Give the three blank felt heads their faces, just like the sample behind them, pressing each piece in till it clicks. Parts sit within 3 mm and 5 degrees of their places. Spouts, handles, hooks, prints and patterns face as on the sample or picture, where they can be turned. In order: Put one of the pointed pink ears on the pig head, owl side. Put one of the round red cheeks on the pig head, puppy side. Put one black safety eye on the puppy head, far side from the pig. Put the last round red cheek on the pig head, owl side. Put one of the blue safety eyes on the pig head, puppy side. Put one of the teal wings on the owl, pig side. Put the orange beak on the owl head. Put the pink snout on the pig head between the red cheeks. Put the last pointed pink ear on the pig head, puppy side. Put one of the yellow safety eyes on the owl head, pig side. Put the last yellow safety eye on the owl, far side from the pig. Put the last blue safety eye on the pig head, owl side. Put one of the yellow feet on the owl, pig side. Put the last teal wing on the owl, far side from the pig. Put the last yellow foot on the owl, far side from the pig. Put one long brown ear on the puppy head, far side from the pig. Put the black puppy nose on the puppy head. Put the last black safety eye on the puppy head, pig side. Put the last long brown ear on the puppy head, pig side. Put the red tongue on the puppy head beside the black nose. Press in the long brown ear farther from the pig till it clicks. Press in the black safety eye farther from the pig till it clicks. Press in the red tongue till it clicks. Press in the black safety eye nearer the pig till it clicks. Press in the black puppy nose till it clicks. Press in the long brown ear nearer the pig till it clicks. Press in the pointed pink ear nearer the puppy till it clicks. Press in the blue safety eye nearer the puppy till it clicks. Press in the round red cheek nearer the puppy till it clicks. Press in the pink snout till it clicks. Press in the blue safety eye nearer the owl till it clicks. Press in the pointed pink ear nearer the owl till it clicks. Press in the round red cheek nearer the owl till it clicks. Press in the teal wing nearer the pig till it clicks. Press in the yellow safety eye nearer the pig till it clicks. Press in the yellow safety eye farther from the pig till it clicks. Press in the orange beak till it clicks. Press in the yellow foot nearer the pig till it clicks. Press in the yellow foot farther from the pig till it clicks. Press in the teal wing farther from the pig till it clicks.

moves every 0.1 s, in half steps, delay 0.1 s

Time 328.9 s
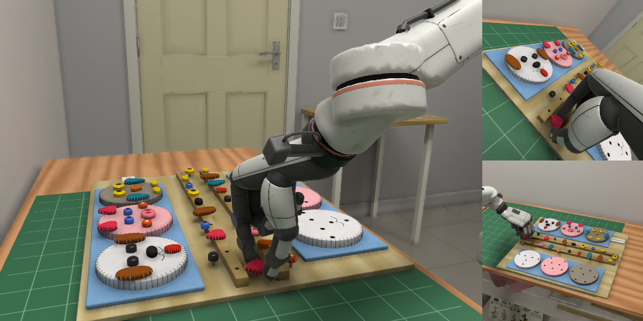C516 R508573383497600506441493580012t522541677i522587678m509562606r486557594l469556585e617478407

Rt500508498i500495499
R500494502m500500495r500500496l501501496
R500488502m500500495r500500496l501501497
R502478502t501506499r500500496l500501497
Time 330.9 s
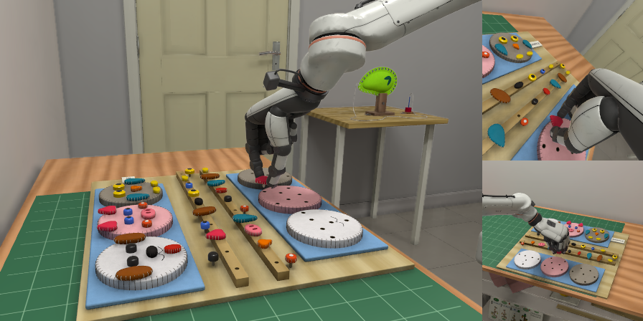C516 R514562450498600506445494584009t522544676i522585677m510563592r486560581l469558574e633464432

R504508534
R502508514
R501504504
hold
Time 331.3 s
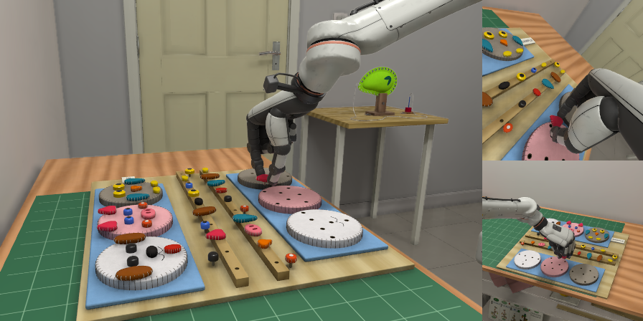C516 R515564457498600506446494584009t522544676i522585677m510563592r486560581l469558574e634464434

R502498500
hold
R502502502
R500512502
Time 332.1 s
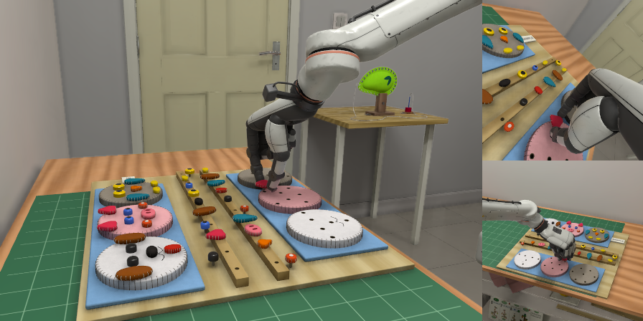C516 R514568457498600507446493584010t522543677i522586678m510563592r486560581l469558574e632465434

R502506500
hold
hold
R502498502
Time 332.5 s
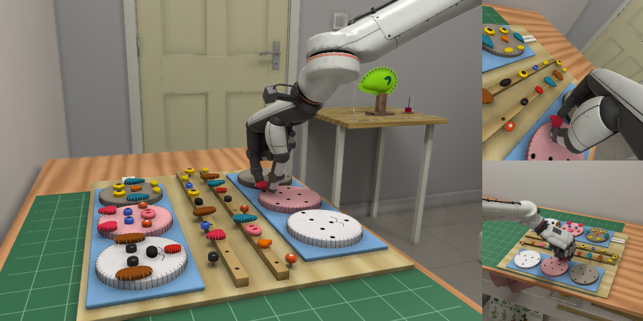C516 R514568457498600507446493584011t522543677i522586678m510563592r486560581l469558574e632465434

R502490502498500500500
R503490504492498499500
R501490506486496498500
R499492508482494499500
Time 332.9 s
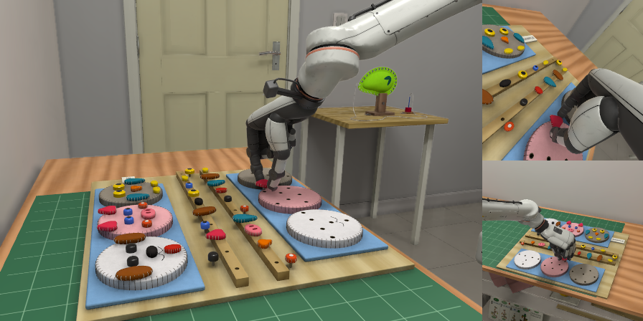C516 R514566457498600501445498583011t522543677i522586678m510563592r486560581l469558574e633464435

R499492508482494499500
R501494506486496498500
R501494504490498500500
hold
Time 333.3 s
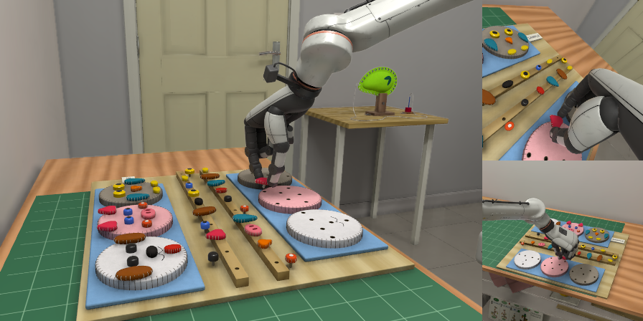C516 R514566458500599490442508581011t522543677i522586678m510563592r486560581l469558574e634464437

hold
hold
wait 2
R504500497
hold
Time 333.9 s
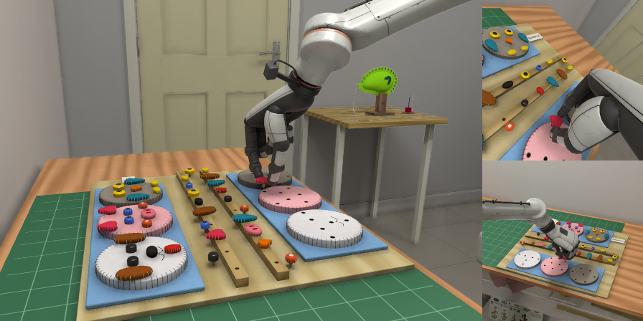C516 R514565458499599490442508581011t522543677i522586678m510563592r486560581l469558574e635464437

hold
hold
R502504502
R500510502
R500510502
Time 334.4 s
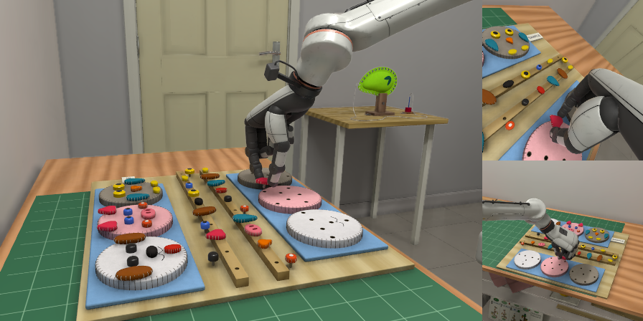C516 R514566458499599490442508581011t522543677i522586678m510563592r486560581l469558574e634464437

R502508500
R502506500
R502506500
hold
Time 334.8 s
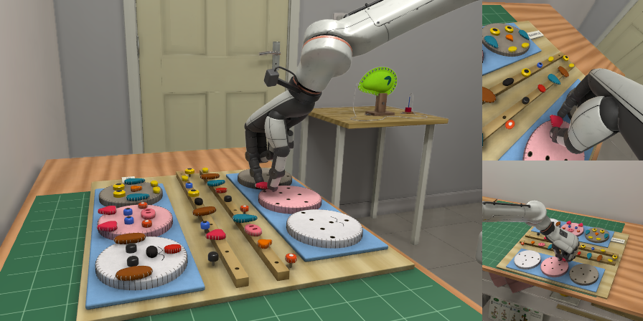C516 R514568458499599489442508581011t522543677i522586678m510563592r486560581l469558574e634464437

hold
hold
Rt500504499i500498500
Rt500499500i500499500
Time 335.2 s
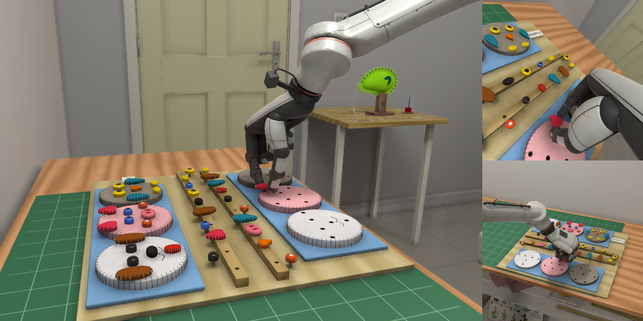C516 R514569458499599490442508581011t522543677i522586678m510563592r486560581l469558574e634464437

Ri500501500
Rt500498500i500501499
Rt500498500i500502500
Rt500497500i499503500
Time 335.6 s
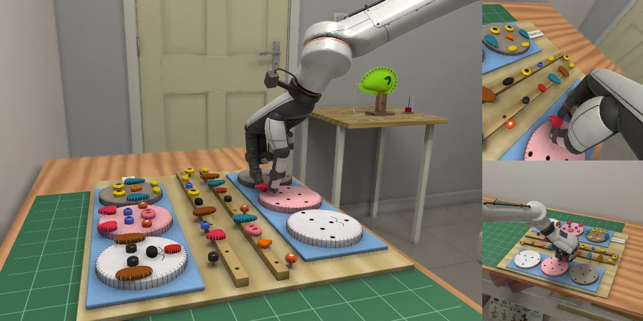C516 R514569458499599490442508581013t521541677i522588678m510563592r486560581l469558574e634464437

Rt500494500i499508500m500498504r500498503l501498503
Rt500496500m500497506r500498506l500498505
Ri500506500m499499510r500499505
Rr500500503
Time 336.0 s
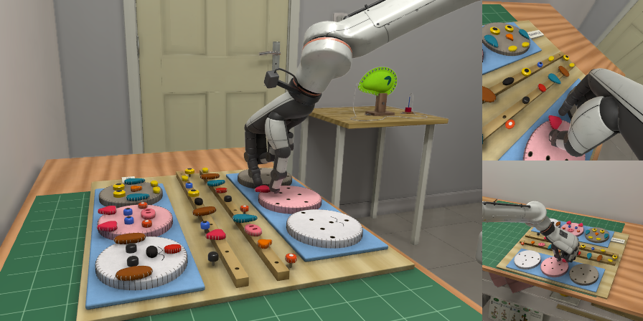C516 R514569458499599490442508581021t521536677i521595678m510560597r486558585l469556577e634464437

Rm499502505r500500503l501500502
Rm500500503l501500502
Rm500500503r500500503l501500502
Rm500500503r500500503l501500502
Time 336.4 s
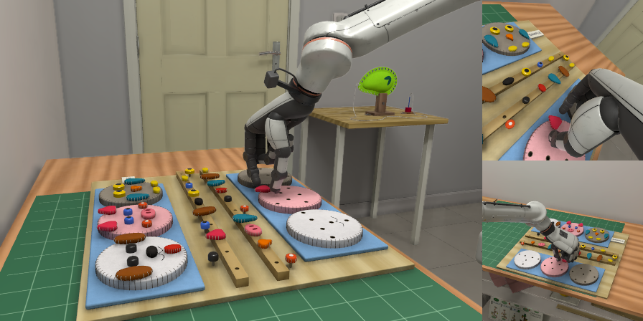C516 R514569458499599490442508581023t521536677i522597678m509561603r486558589l469556580e634464437

Rm500501502r500500503l500500502
R500490498r500500503l500500502
R499474496l500500502
R496466487500494500500r500500502
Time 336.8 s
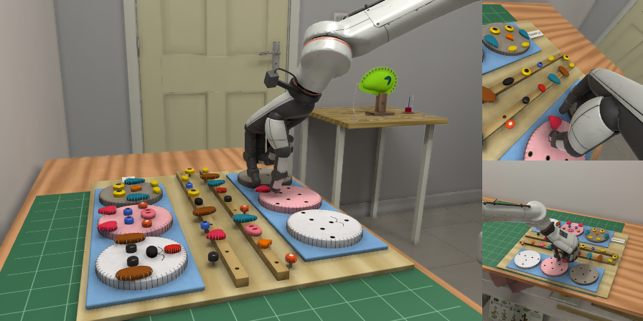C516 R514568458499599490442508581023t521536677i522597678m509561605r486558592l469556583e634464437

R489472473502482500500l501499501
R483482462504470501500l501499501
R480490457504464501500
R482496452502464502500
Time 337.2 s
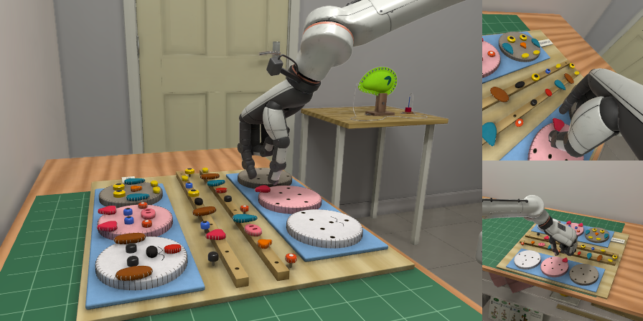C516 R512563453500600491432507573023t521536677i522597678m509561605r486557594l470555584e635463436

R479498451503462504500
R480498453503462504500
R479498451503464504500
R481498449503464504500
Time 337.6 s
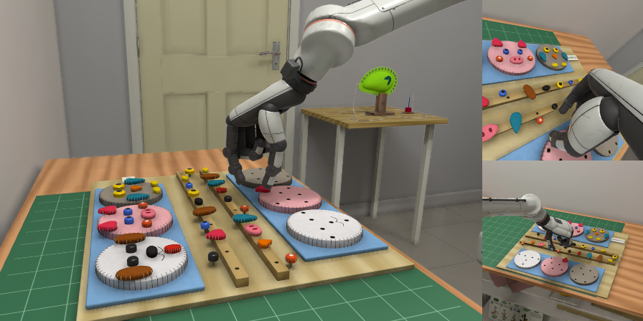C516 R506562441502600495413504548023t521536677i522597678m509561605r486557594l470555585e634464435

R481498449503462504500
R479498451501462504500
R479498451501462504500
R479500451501462504500
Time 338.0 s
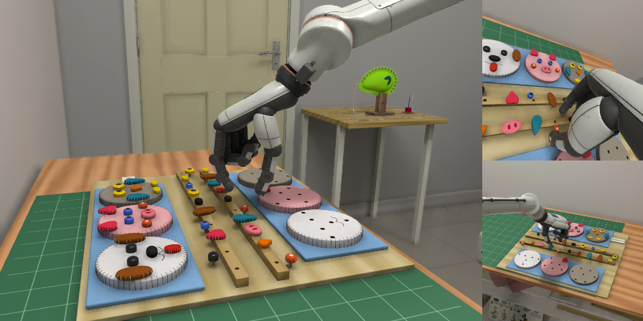C516 R501562430501600498402501521023t521536677i522597678m509561605r486557594l470555585e631465434

R479500449501462506500
R481498450499464506500
R481498450499464506500
R480498455499464504500
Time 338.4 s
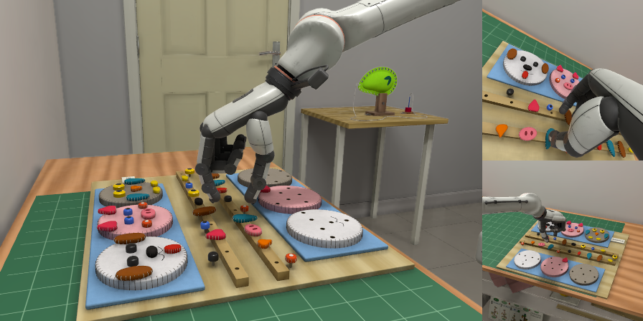C516 R497562420499600500400499496023t521536677i522597678m509561605r486557594l470555585e628466433

R483500458499464504500
R486500464499466504500
R489502471497472505500
R492506479496482503500
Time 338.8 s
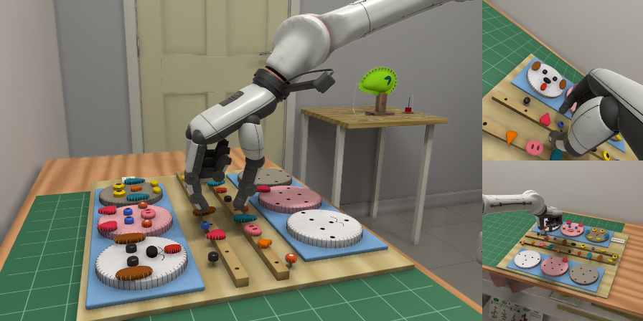C516 R492562410496600501406496467023t521536677i522597678m509561605r486557594l470555585e622469433

R493510485498492502500
R496510489
R499506494498500500500
hold
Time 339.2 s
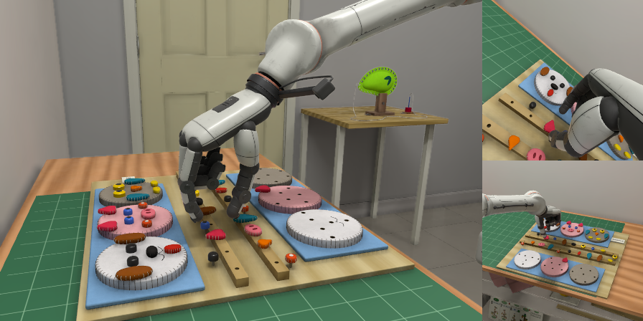C516 R491565406495600500408495461023t521536677i522597678m509561605r486557594l470555585e620470432

hold
hold
hold
R502496502
hold
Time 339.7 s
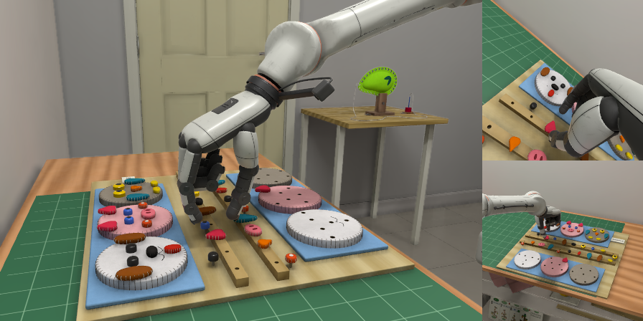C516 R491565406495600499408495461023t521536677i522597678m509561605r486557594l470555585e620470432

hold
hold
R502510502
R502520502
R502528502
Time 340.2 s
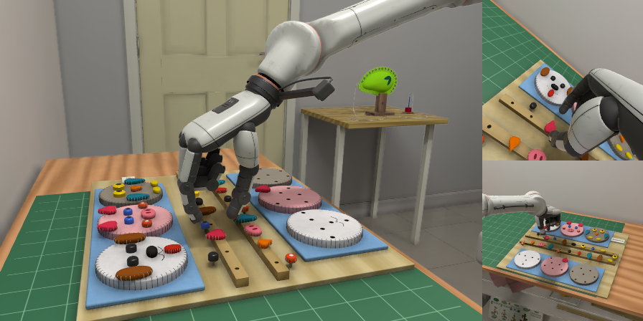C516 R491565406495600499408495461023t521536677i522597678m509561605r486557594l470555585e620470432

R500526500
R500522500
R502516502
R502508502
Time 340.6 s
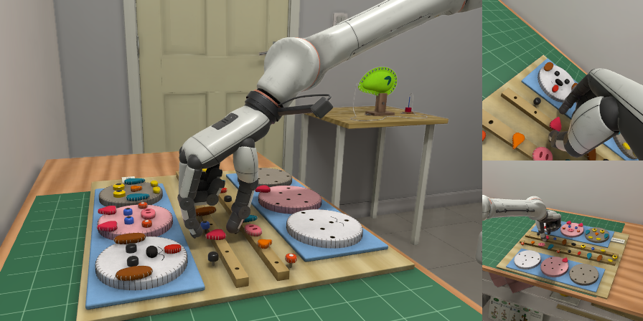C516 R491572406495600499408495461023t521536677i522597678m509561605r486557594l470555585e618471432

hold
hold
Rt500503500i499498500
Rt500505500i499496500
Rt500505500
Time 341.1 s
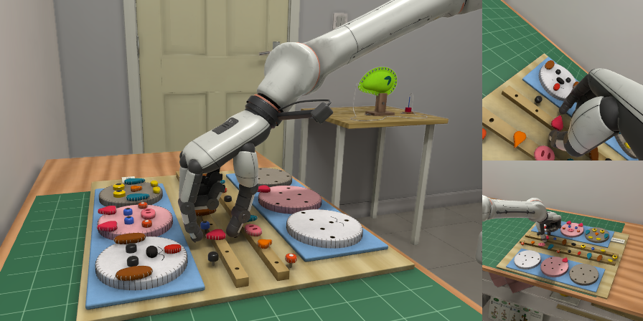C516 R491572407495600499408495461021t521537677i521597678m509561605r486557594l470555585e618471432

Rt500505500i500495500
Rt500504500i500495500
Rt500504500i500495500
Rt500499500i500499500
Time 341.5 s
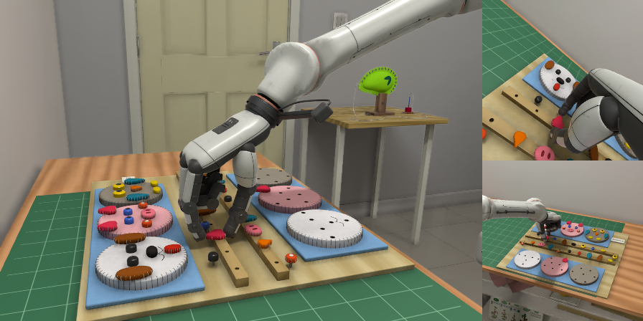C516 R491572407495600499408495461013t521542677i521592678m509562605r486557594l470555585e618471432

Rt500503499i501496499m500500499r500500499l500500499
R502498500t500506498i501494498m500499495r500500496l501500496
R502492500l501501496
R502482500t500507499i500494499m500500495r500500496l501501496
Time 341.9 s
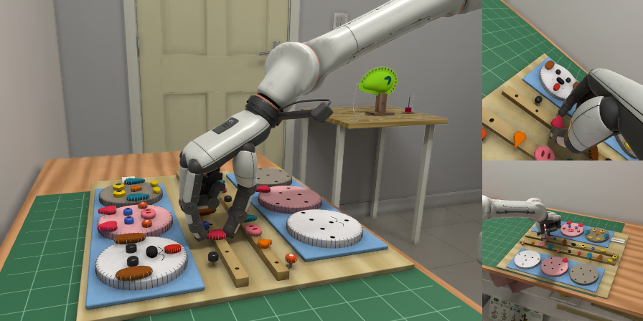C516 R491572406495600499408495461011t521543676i522590678m509561602r486557591l470556581e618471432

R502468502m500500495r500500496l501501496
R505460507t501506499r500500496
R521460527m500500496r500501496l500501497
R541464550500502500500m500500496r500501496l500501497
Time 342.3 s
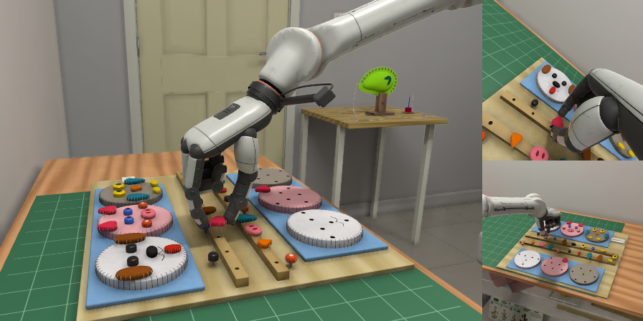C516 R492566408494600499408495461010t521544677i522590678m509561597r486557587l470557578e620470432

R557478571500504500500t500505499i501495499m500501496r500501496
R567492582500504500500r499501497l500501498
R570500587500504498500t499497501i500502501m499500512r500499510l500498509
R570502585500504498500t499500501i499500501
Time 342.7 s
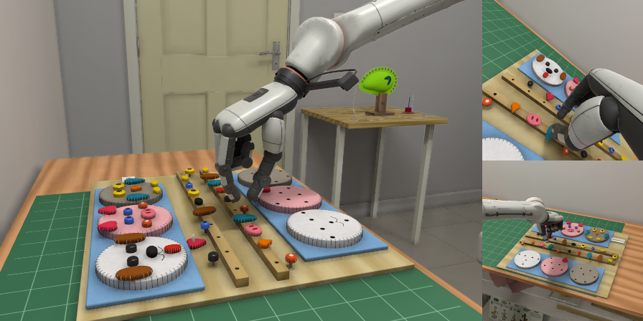C516 R506562426493600499407493464002t522550675i523584677m509561595r486558584l469557576e636463437

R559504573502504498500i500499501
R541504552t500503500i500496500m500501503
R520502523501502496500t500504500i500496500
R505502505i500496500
